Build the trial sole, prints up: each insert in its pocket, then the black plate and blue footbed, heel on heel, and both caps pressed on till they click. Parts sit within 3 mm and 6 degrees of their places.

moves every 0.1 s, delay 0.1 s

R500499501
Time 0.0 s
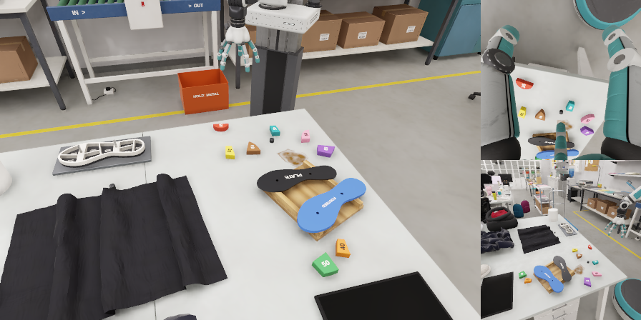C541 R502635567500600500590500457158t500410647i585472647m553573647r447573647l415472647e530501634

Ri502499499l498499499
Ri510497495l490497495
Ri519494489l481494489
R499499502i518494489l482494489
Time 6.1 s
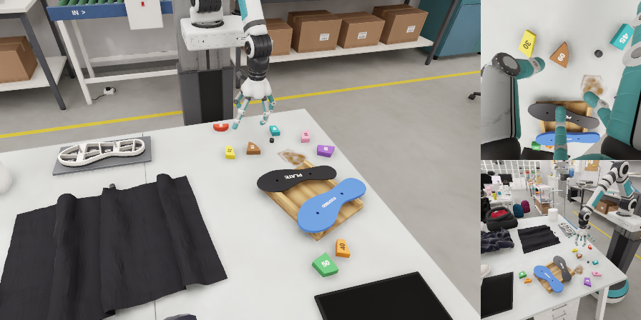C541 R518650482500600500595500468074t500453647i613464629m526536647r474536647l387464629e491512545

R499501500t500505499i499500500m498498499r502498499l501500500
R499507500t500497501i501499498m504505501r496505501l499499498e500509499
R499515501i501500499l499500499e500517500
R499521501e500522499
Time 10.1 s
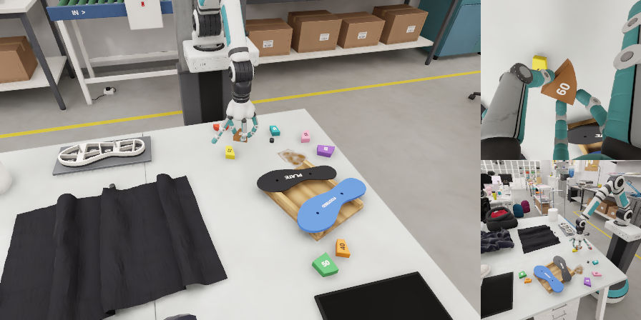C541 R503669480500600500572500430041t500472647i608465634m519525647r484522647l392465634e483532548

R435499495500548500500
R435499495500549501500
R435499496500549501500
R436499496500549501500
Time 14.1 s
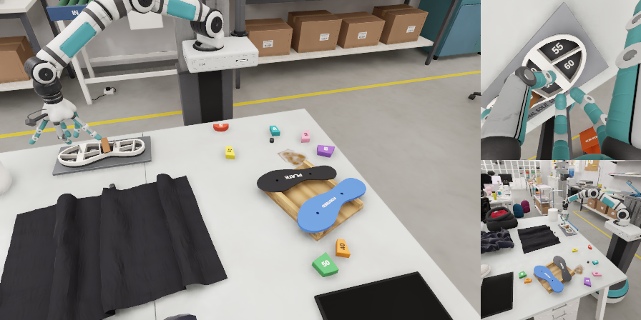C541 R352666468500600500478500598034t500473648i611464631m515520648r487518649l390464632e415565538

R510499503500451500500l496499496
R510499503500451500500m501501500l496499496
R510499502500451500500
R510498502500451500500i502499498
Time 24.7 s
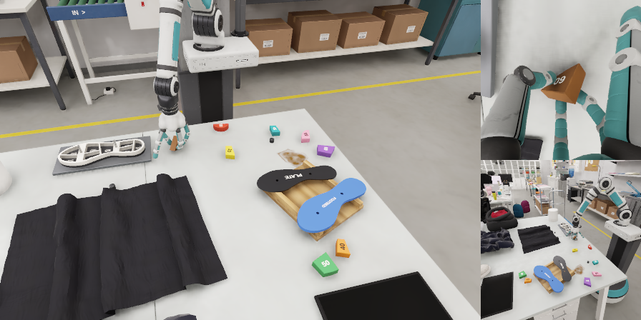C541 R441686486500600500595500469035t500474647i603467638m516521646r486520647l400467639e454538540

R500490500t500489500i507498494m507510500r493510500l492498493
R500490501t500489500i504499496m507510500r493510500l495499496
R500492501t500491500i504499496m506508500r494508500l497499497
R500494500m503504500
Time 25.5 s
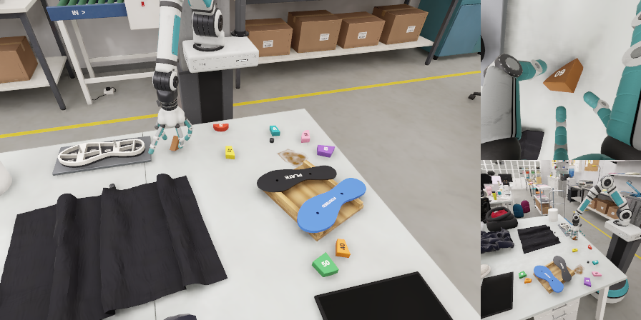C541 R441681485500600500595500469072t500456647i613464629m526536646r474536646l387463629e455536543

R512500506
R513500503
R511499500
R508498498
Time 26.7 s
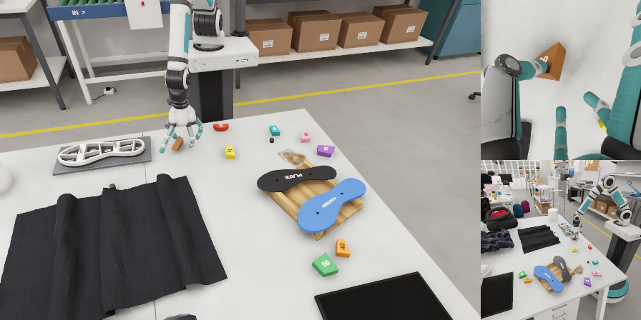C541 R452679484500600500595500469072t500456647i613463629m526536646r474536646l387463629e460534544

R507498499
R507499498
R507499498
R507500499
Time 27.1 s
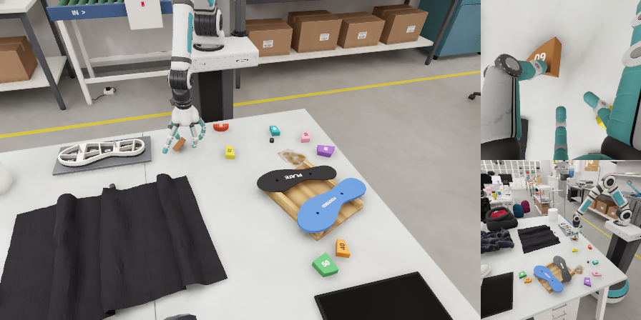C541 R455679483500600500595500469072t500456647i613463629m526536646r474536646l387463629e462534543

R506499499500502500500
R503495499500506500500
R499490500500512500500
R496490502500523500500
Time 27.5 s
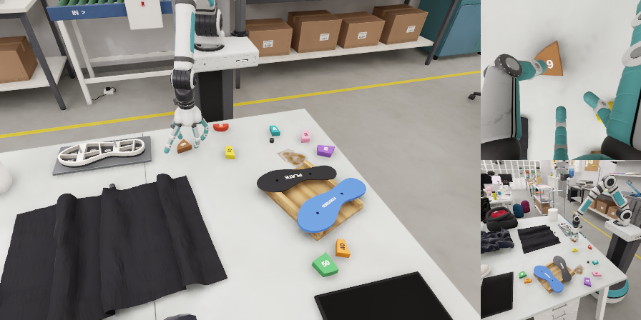C541 R457678482500600500593500462072t500456647i613463629m526536646r474536646l387463629e463534543

R494494503500534500500
R492498502500542500500
R492499502500547500500
R492499503500549500500
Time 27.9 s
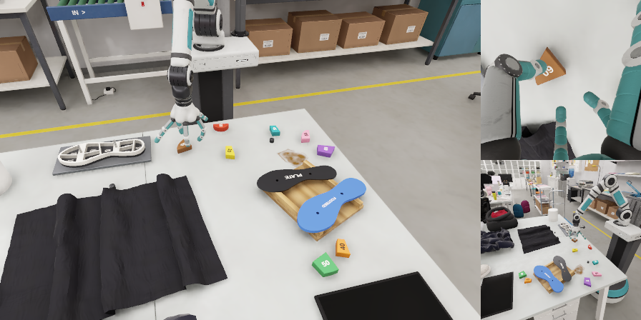C541 R455676483500600501560501420072t500456647i613463629m526536646r474536646l387463629e462533545

R492499503499550500500
R492499503499550500500
R492499503500549500500
R492500502500545500500
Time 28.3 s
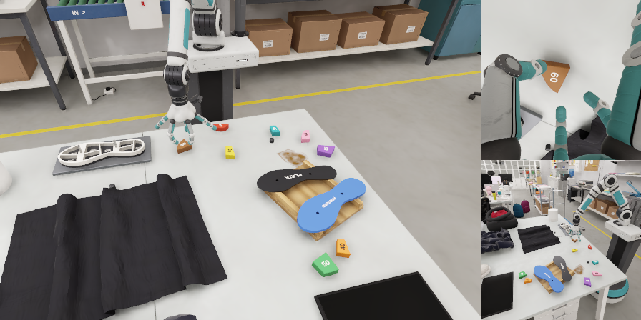C541 R451675484500600500488500401072t500456647i613463629m526536646r474536646l387463629e460532546

R493500502500538500500
R496499502500526500500
R498499502500516500500
R499499501500508500500
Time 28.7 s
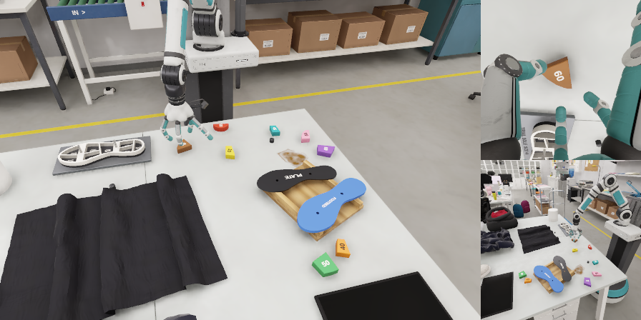C541 R449675485500600500442500418072t500456647i613463629m526536646r474536646l387463629e459532546

hold
hold
hold
R500504502t500504500m498498500r502497500
R500508502500499500500t500505500m497497500r503496500
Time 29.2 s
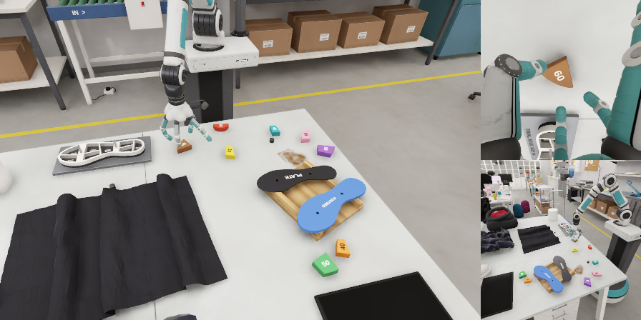C541 R449675485500600500439500421072t500456647i613463629m526536646r474536646l387463629e459532546

R500513502t500505500m497497500
R500517501t500505500m498497500r503496500
R500518502t500505500m498496500r503496500
R500514501t500505500m498496500r503496500
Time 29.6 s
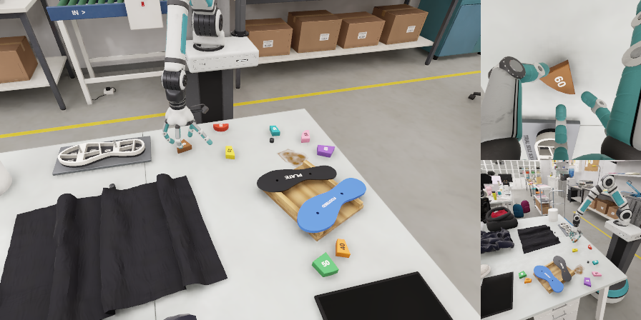C541 R449681485500600500439500421063t500462647i613463629m524533646r477532646l387463629e459535543

R500509501t500505500m498497500r503496500
R500504501t500505500m497497500r503496500
R500501501t500505500m497497500r503496500
Rt500505500m498497500r503496500
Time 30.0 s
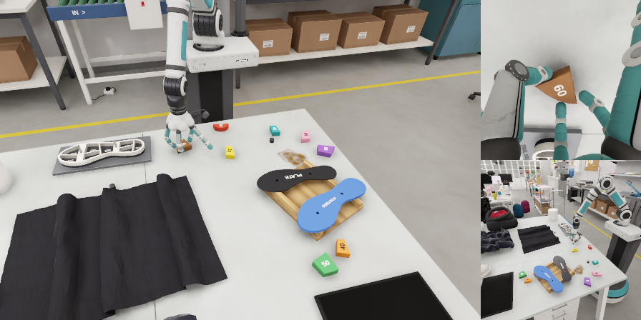C541 R449686485500600500439500420052t500468647i613463629m521529646r480527646l387463629e458538540

Rt500505500m498497500r503496500
Rt500501500m498497500r500499500
Rt500499500m498497501
R499494501t500502499m501500500r501498499
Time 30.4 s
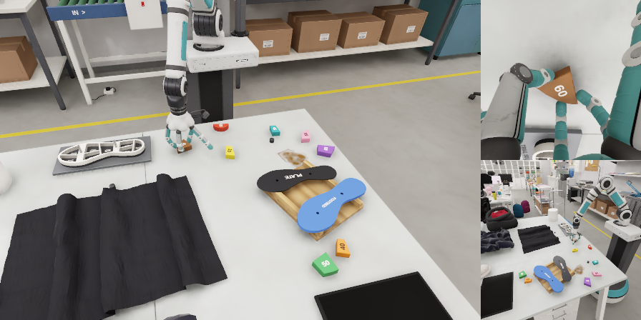C541 R449686485500600500439500420045t500471647i613463629m519526646r482525647l387463629e458538540

R498485501t500506498i498501502m500499499r503497499l502501502
R494473500i495502504l504501504
R486463498500502500500t500504499i494502505m498499499r502497499l505501504
R471461496500504500500i494502505m498498499r502496499l506502505
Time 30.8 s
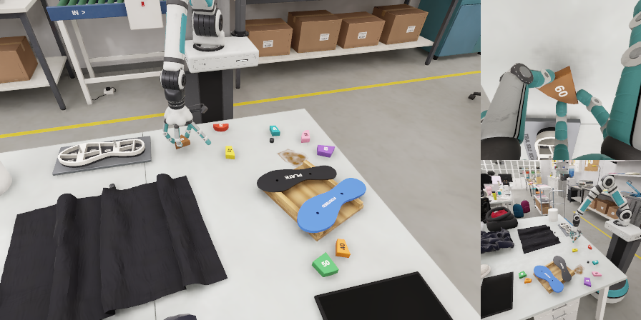C541 R447678485500600500439500421044t500473647i610465632m519526646r483525647l389464631e458534544

R457467493500506500500
R444479491500508500500i497501503l504501503
R436489490500509500500
R432496489500510500500
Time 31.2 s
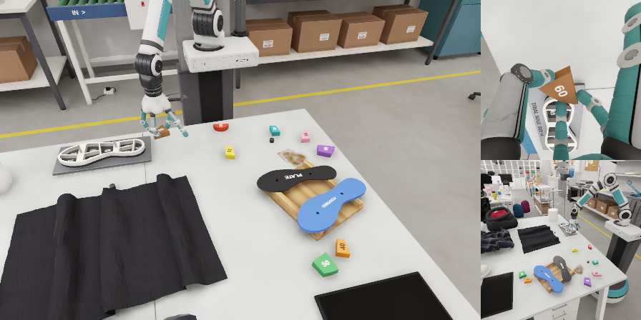C541 R427666481500600500431500427044t500472647i605466636m519526646r483525647l395466635e452531550

R432498489500510500500
R433499490500509501500i501499499l501501501
R433500490500509501500
R433500489500510501500
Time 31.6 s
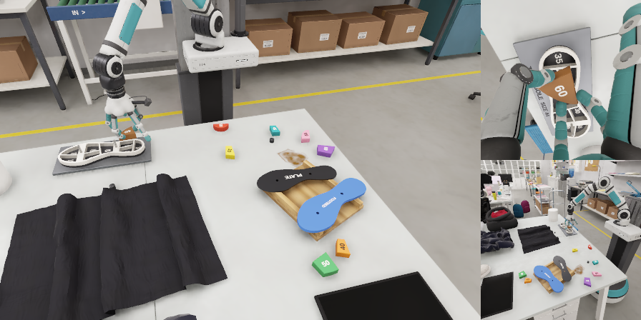C541 R397665476501600500422501438044t500472647i605466636m519526646r483525647l396466636e439538546

R433499489500510501500
R434499490500509501500
R435499490499509501500
R441499491499508501500
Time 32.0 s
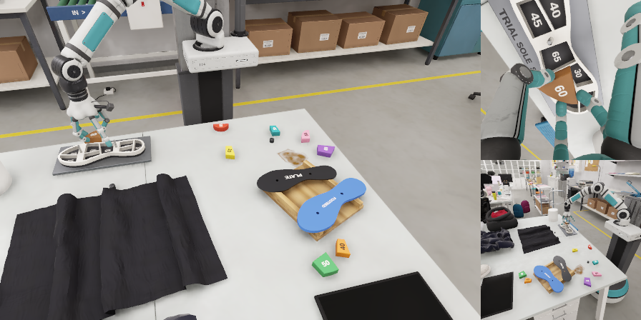C541 R367665471501600501413501450044t500472647i606465635m519526646r483525647l397467637e424551541

R450498492500507501500
R466498495500505501500
R480498497499503501500
R492498499
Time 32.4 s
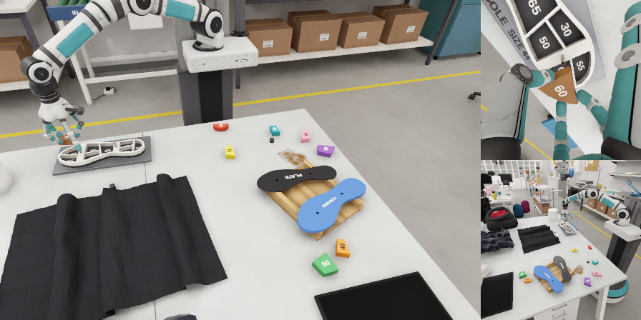C541 R348666468501600501409501458044t500472647i606465635m519526646r483525647l397467637e413567538

Rm498499499
hold
R500498501
R500499501
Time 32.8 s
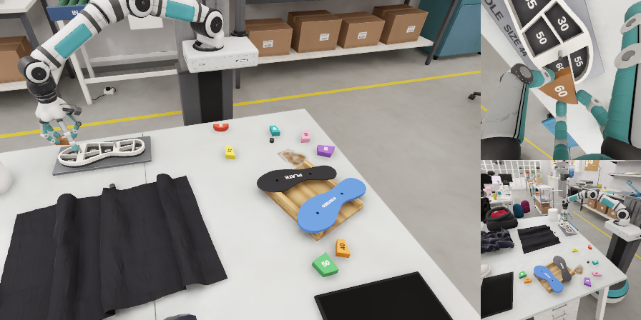C541 R347665468500600500409500459044t500472647i606465635m519526646r482525647l397467637e412569538

R501504502500501500500
R502510502500502500500
R501517502500502500500
R501520502
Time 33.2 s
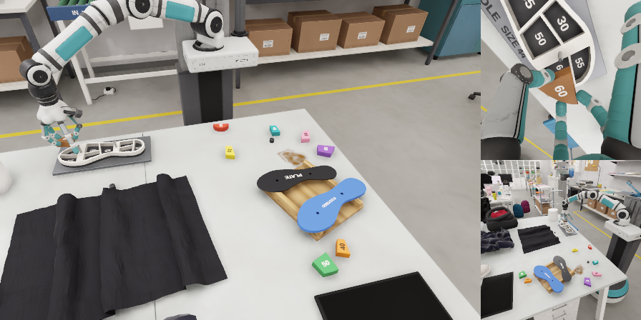C541 R347669468500600500408500461044t500472647i606465635m519526646r482525647l397467637e412570538

R501518502
R501513501
R501508501
R501505501
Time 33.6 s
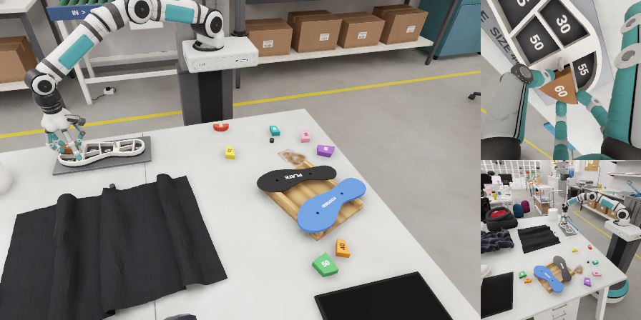C541 R347676468500600500408501461044t500472647i606465635m519526646r482525647l397467637e411574537

R501504501
R500505501
R500504501
R501502501
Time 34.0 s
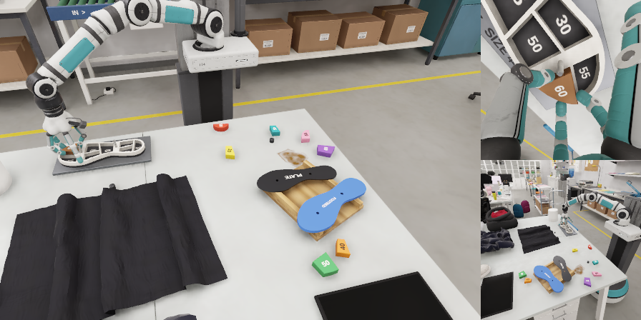C541 R347679468500600500408500461044t500472647i606465635m519526646r482525647l397467637e411576536

R501500501
hold
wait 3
R501499502
hold
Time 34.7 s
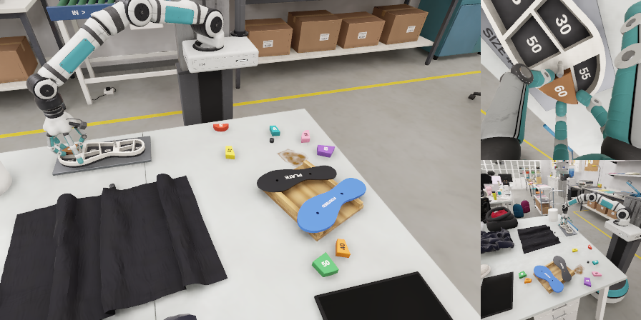C541 R347680468500600500408500461044t500472647i606465635m519526646r482525647l397467637e411576536

hold
R501499501500501500500t500503499m499500500r502497499
R501499501500502500500t500501500r501499500
Rt500499500m500501500r500501500
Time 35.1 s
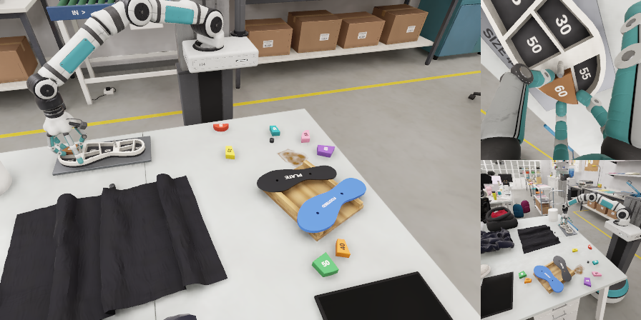C541 R347680468500600500408500462044t500472647i606465635m519526646r483525647l397467637e411576536

Rr499501500
Rt500499500m501501500
R501498501t500499500m501501500r499501500
R501493501t500497500m502503500r498503500
R503486502t500492500i502499498m504506500r496506500l497499498
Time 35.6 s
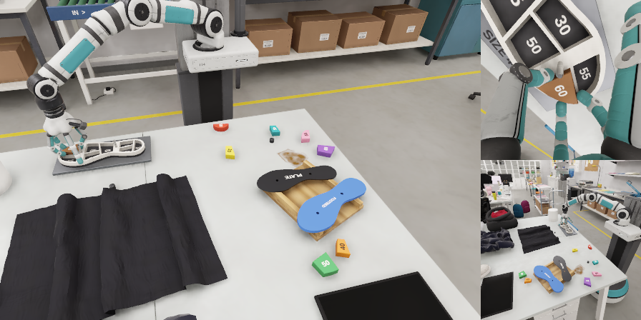C541 R347680468500600500407500463047t500471647i606465635m520527646r482526647l397467637e411576536

R513477503499501500500t500489499i505499496m506508500r494507499l494498495
R525473505500502500500i506499495l493498494
R541478507500503500500i505499496l494498495
R554488509500505500500m501501500r499501500l496498496
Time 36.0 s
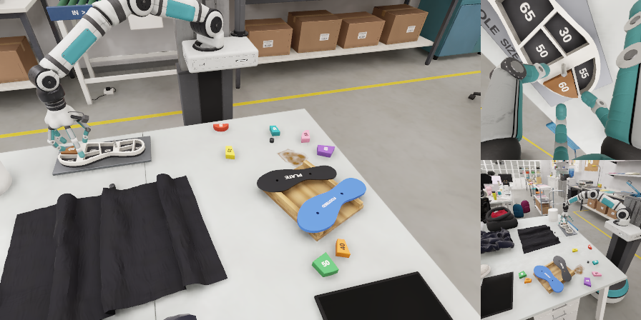C541 R353671469500600500407500464065t500461647i610464632m525534646r477532647l392465633e414566538

R563495511500506500500i502499498m499499500l497499498
R568498512500506500500m499498500
R570499512500505499500
R570499512500505499500
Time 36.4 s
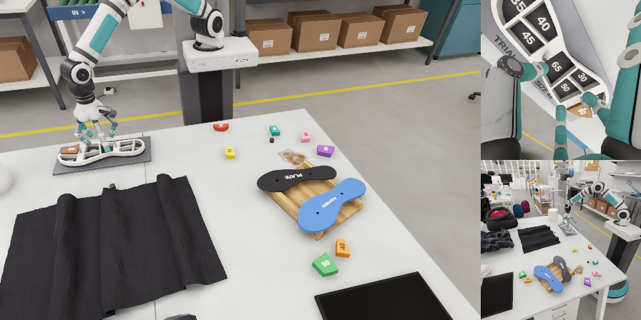C541 R379669473499600499404499472067t500459646i612464630m525535646r476533646l387463629e428548542

R569499512500506499500m499499500
R570499513501506499500
R570499513501506499500
R569499512500506500500
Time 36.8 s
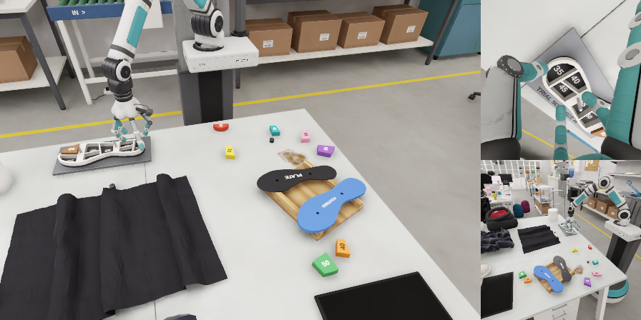C541 R410669478500600500402500480066t500459646i613463629m524533646r476533646l387464629e442537546

R569499512500506500500
R569499512500506499500
R568499512500505499500
R568499511500505499500
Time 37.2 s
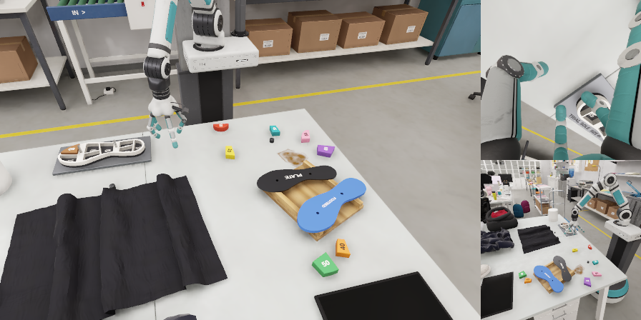C541 R440669483499600500401499490066t500459646i613463629m524533646r476533646l387464629e456530550

R569499511500506499500
R569499511500506499500
R569499511500506499500
R568499512500506499500
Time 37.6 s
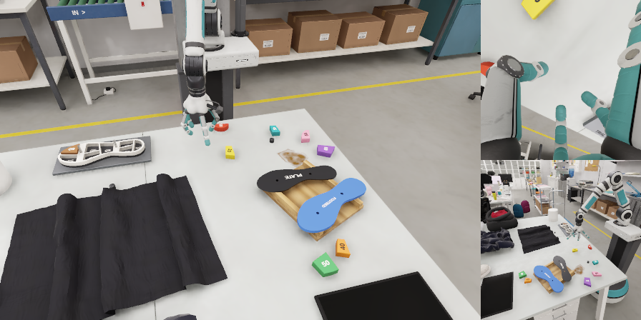C541 R471668488499600500400499498066t500459646i613463629m524533646r476533646l387464629e469527553

R568499511500505499500
R569499511500505499500
R569500511500506499500
R569500510500506499500
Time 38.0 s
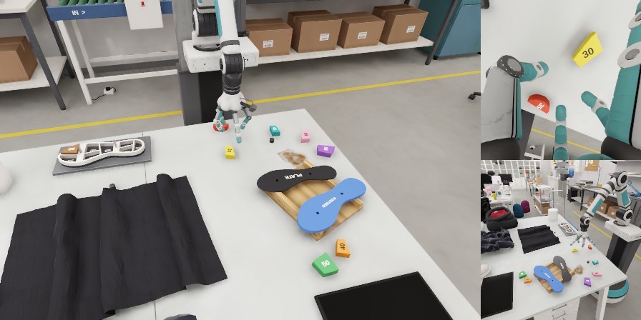C541 R501668493499600500400499507066t500459646i613463629m524533646r476533646l387464629e482527555

R569499510500506499500
R569499510500506498500
R568499511500505498500
R568499510500505499500
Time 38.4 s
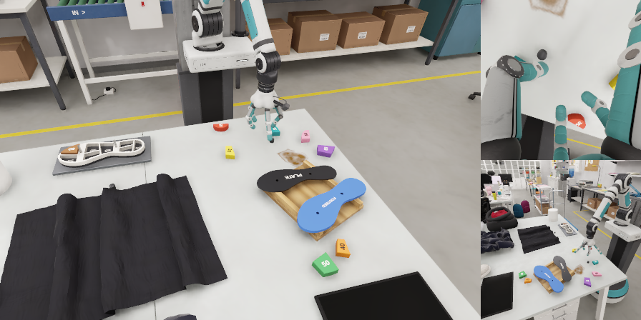C541 R532669498499600499401499516066t500459646i613463629m524533646r476533646l387464629e495530556

R568499510501506499500
R565500510500506499500
R555505509500504499500
R542511507500503499500
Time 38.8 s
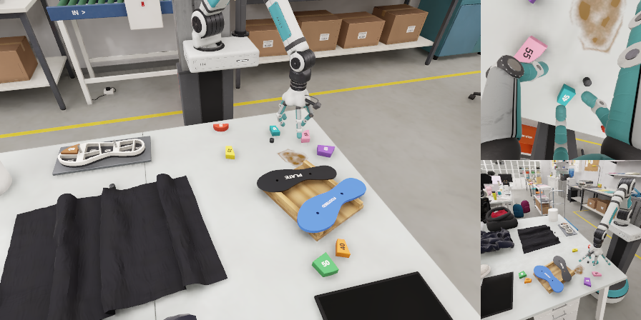C541 R561669502499600500403499525066t500459646i613463629m524533646r476533646l387464629e509537556

R525514504500502499500
R511513501500501499500
R503507500
hold
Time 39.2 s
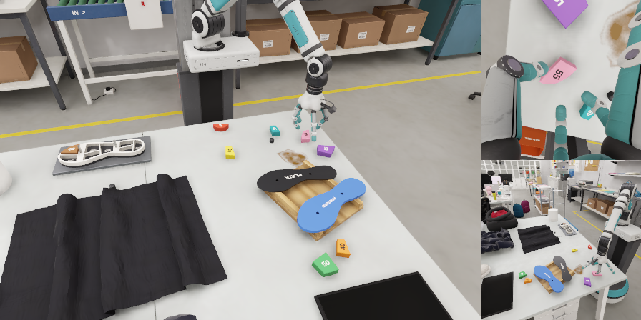C541 R575675504499600500404499528066t500459646i613463629m524533646r476533646l387464629e517544555

hold
hold
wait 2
R498499501
R497498500
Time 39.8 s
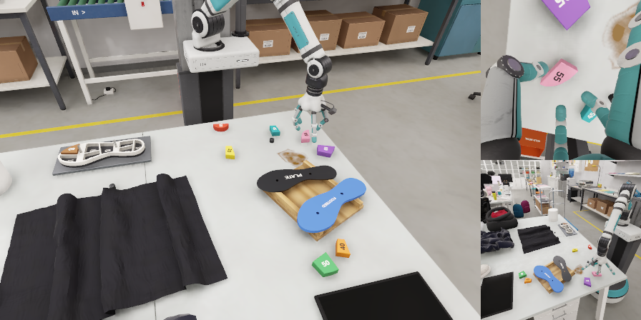C541 R575675504500600500404500528066t500459646i613463629m524533646r476533646l387464629e517544554

R497498500
hold
hold
R499503501500499500500t500501500r501499500
R499508500500498500500t500504500m498497500r503496500
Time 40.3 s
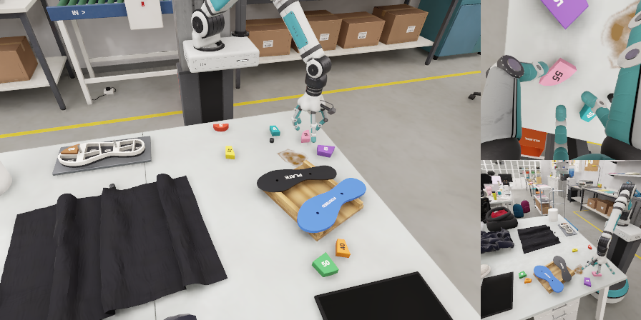C541 R574675504500600500404500528066t500459646i613463629m524533646r476533646l387464629e517544554

R499514500500498500500
R499518500500498500500t500504500r503496500
R499517501t500504500m498497500r503496500
R499514501t500504500m498497500r503496500
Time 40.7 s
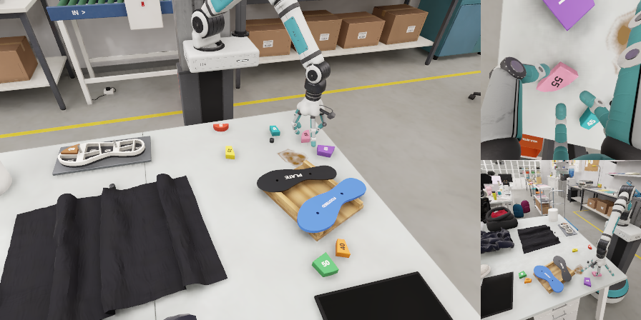C541 R574681504499600500403499525058t500463646i613463629m522531646r479530646l387464629e519547553

R499509500t500504500r503496500
R499505501t500504500m498497500r503496500
R499501501t500504500m498497500r503496500
Rt500504500r503496500
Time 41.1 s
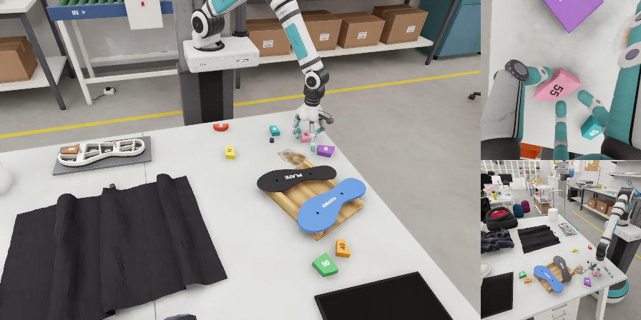C541 R574686504499600500403499525049t500468646i613463629m520528646r482525647l387464629e521550551

Rt500504500m498497500r503496500
Rt500504500m498497500r503496500
Rt500504500r503496500
Rt500504500m498497500r503496500
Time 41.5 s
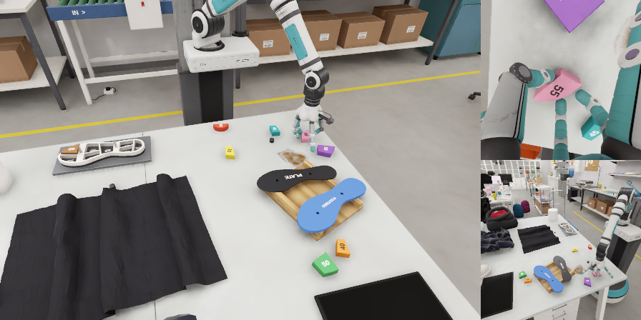C541 R574686504500600500403499525039t500473646i613463629m518525646r485521647l387464629e521550551

R499493500t500499500m498497501r500499500
R498486500t500499500
R493474500500498499500m497496500r500500499
R485463498500497500500m497495500
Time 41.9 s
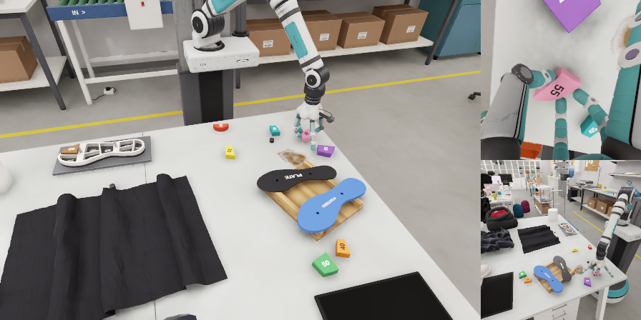C541 R574683504500600500403500525036t500473647i613463629m516522647r486520647l387464629e520549552

R471460495500494500500m497495500
R456464492500491500500t500502499m499499499r501499499
R443475489500488500500t500504498i498501501m499499498r502497499l502500502
R435487487500486500500i497501503m499499498l503501503
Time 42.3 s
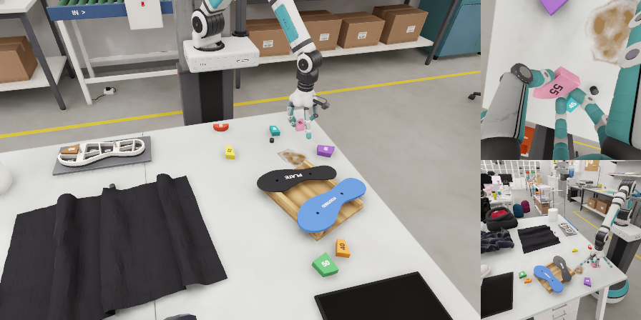C541 R562668501500600500401500516034t500472647i613463629m514519648r486519646l387464629e509537556

R431495486500486501500t500504499i497501503m499497499l504501503
R430498486500486501500i494502505l503501503
R431499486500485501500i497501503
R431499487500485501500l504501503
